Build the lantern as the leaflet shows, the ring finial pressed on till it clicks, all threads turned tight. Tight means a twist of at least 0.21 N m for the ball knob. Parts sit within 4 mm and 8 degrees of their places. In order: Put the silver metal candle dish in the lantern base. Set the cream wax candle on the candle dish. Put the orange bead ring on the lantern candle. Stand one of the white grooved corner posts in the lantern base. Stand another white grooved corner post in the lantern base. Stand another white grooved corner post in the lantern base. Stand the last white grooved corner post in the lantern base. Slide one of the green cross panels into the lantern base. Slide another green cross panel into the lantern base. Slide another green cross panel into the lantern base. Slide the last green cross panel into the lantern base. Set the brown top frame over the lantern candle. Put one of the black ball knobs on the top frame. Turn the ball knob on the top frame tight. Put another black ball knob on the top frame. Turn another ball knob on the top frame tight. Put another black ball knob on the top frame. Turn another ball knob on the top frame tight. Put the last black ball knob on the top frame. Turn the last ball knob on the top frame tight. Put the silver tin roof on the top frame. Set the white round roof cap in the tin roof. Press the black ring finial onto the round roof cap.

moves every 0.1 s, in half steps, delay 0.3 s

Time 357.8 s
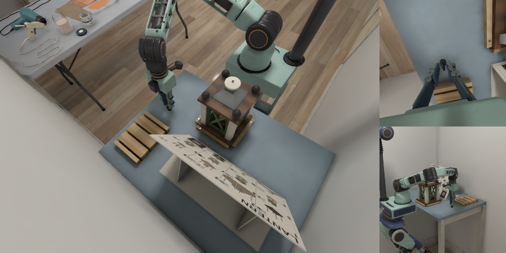C561 R466663364501600499578499437023e490578448

hold
hold
hold
hold
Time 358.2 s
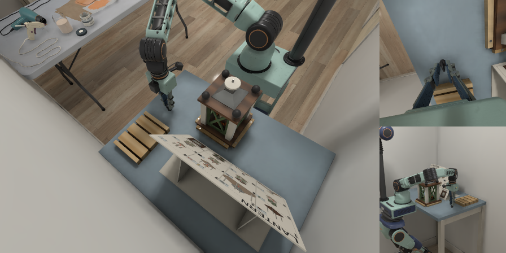C561 R466664364501600499578499437010e490578448

hold
hold
hold
R502488499500498500500
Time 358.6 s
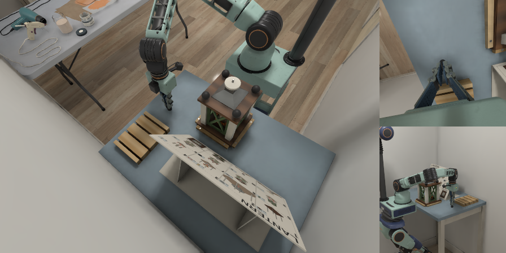C561 R466664364501600499578499437005e490578448

R507472497500494500500
R517450496500488500500
R528430492502478500500e515474499
R544416486502466500500e513474497
R557410483500458500500e515472495
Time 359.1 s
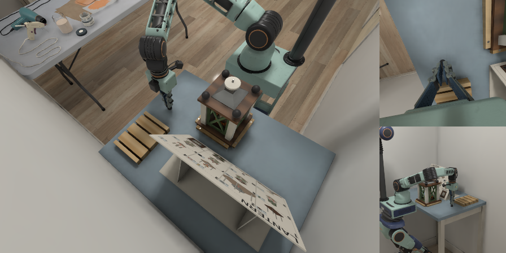C561 R467660364501600499580499440005e492575448

R564406480500454498500e512472491
R567404479502452499500e508476483
R567406479502450499500e503478478
R567408479500450498500e502480476
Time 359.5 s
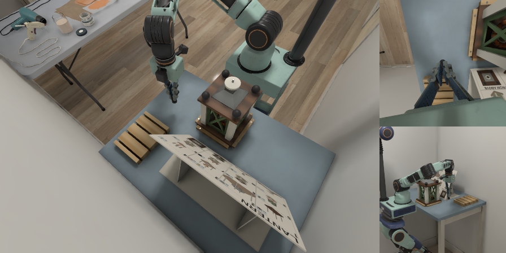C561 R477641361500600499593500463005e495568447

R565406478500450498500
R567406477500450498500e520454468
R573412476501448496500e542434469
R580418475502444499500e548432468
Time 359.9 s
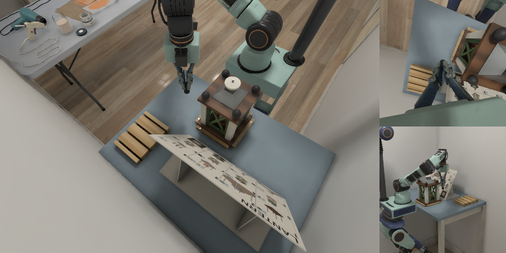C561 R492620356500600499600500500005e497563442

R584430472500438498500e535450463
R587444471500434498500e525464463
R578466473500440498500e518472465
R567486479500452498500e505486470
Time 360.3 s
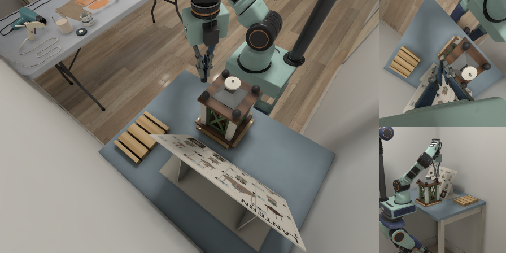C561 R508601351500600500591500541005e505550435

R542500487499468498500e494498480
R520506492499482498500e492504490
R507504497e495504497
R502502499e498502500
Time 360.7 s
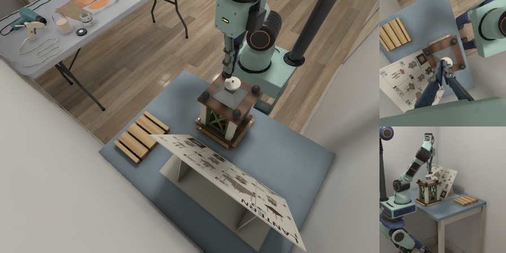C561 R525594345501600500567499574005e508546429

hold
hold
hold
hold
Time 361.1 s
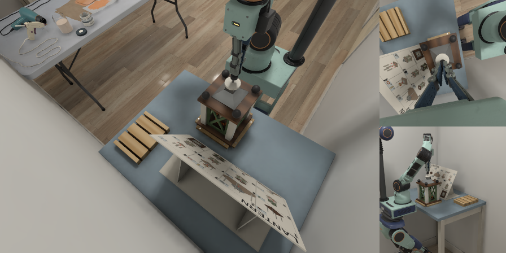C561 R526595345502600499564499577005e507547428

hold
R498504500500500502500
R498506500
R500508500
R500508500
R500506500
R500506500
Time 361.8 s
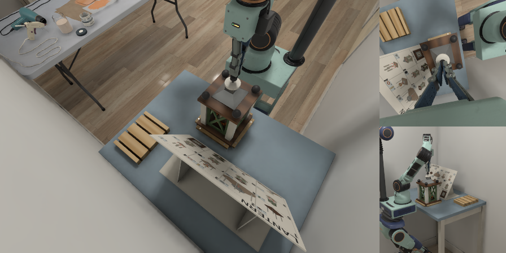C561 R526596345501600499564500577005e507547429

R500506500
R500506500
hold
hold
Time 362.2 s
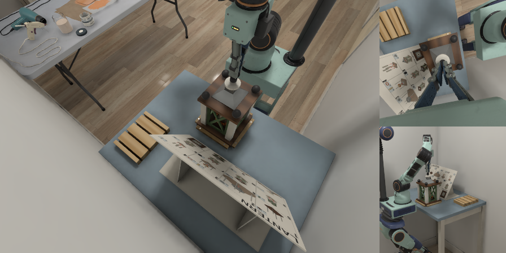C561 R526598345501600499564500577005e506547429

hold
R500504500
R500508500
R500514500
R500516502
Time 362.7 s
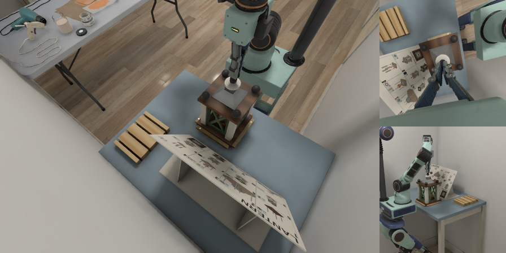C561 R526598345501600499564500577005e506547429

R500520502
R500524500
hold
hold
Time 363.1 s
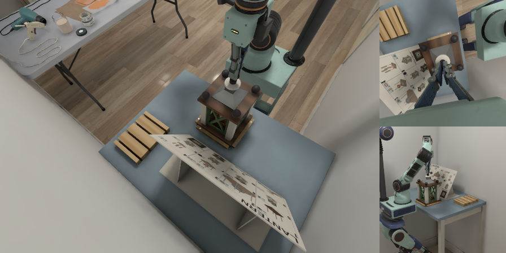C561 R526600345501600499564500577005e506547429

hold
R500520500
R500514500
R500508500
R500500500
R500496500
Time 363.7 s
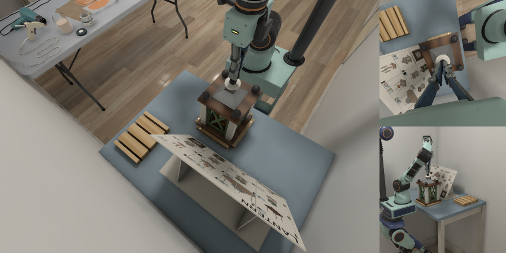C561 R526600345501600499564500577005e506547429

R500492500
hold
hold
hold
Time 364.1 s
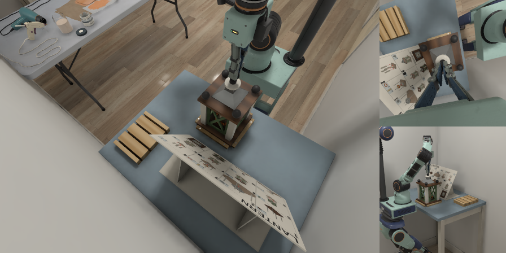C561 R526599345501600499564500577005e506548429

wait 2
R500502500
R500504500
R500504502
R500504502
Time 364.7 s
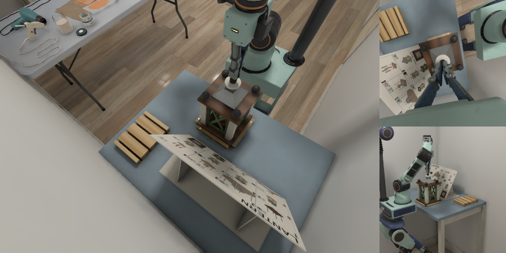C561 R526599345501600499564500577005e506547429

R500502500
hold
hold
R500500500500500500512
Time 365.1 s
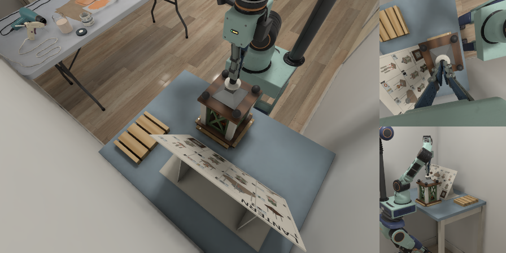C561 R526600345501600499564500577005e506548429

hold
hold
hold
hold
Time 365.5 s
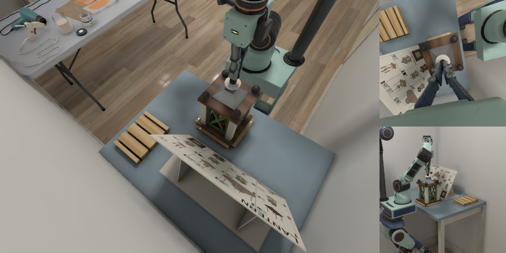C561 R526599345501600499564500577015e506548429

hold
R500492500
R500478500
R500460500
R500446500500500500532
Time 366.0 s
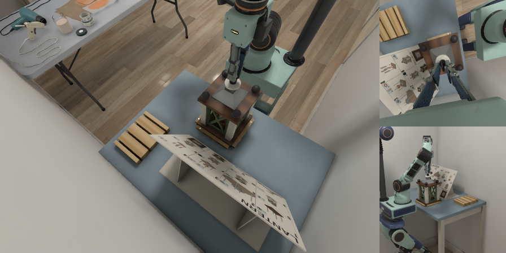C561 R526599345501600499564500577018e506547429

R500440500e522480493
R500442500e540470497
R502456500e535474498
R500472500e519486496
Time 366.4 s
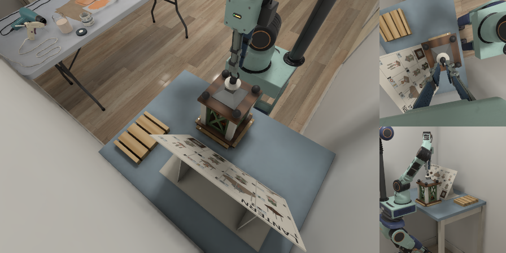C561 R526588345501600499564500577027e509545428

R498488500
R500496500
hold
hold
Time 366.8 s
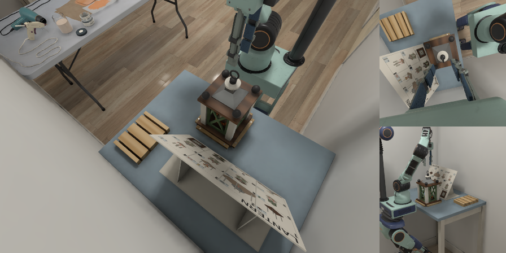C561 R526581345501600499564500577050e514541427

hold
hold
hold
hold
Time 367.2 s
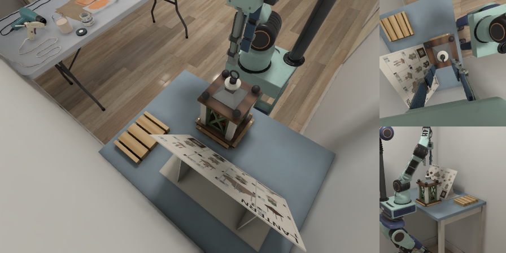C561 R526581345501600499564500577050e514541427

hold
hold
hold
hold
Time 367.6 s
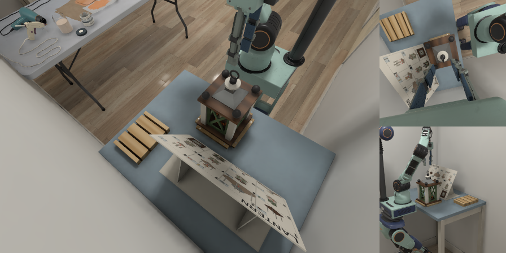C561 R526581345501600499564500577050e514541427

done
